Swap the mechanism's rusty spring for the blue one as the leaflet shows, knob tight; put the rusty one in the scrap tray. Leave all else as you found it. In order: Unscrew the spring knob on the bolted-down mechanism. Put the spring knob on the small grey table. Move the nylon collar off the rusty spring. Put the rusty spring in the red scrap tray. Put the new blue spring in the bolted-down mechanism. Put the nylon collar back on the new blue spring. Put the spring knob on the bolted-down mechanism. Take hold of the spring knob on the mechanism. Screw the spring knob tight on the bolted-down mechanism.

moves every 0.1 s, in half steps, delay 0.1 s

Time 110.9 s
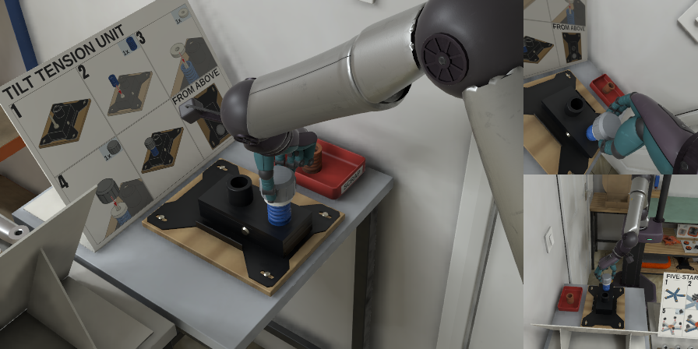C540 R495672453499600500546501589046t515516624i524577626m506576625r490542556l478542551e538570373

R500498498500618498500
R500496498500574498500
hold
R502496498
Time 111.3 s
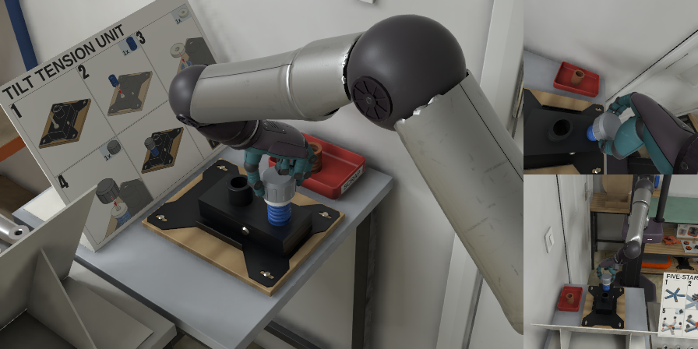C540 R495672453500600501589500545046t514516624i524577626m506577625r490542556l478542551e526580378

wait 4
R502496502
R504494502
hold
hold
R502496502500498500500t502512498i499494499m500496499
R502496502500492500500t500501500i500499500m500499500
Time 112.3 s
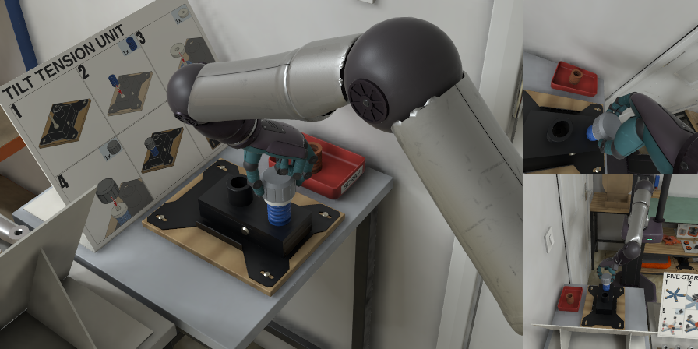C540 R495672453500600500590500544046t515516624i524577626m506576625r490542556l478542551e525581379

R502496502500476500500t500498500i500502500m500502500e516486497
R502496500500456500500t500496500i500504500m500504500
R502496500500422500500t500494500i500508500m500508500r500499502l500499501
R502498498500392500500i500506500r500499504l500498504
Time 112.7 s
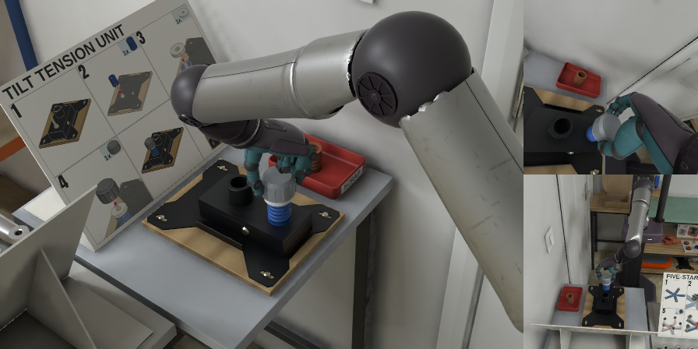C540 R495672453500600500584500555051t515512624i524579626m506579625r490542556l478542551e527579378

R502498498500370500500t500497500m500504500l500499503
R502500496500364500500t501500500r500499506l501499505e591446483
R500500496500366500500t500501500r500499505
R500500496500374502500i500499500r500499505l500500503
